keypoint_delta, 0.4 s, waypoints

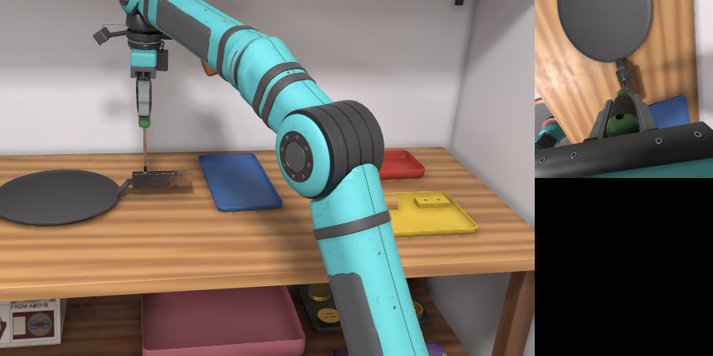R -221 435 1265, -2 100 0, -11 0 99, 32. Camera 636, 2 42 91, 100 -6 0

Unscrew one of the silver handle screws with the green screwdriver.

R498502505534500525473500464
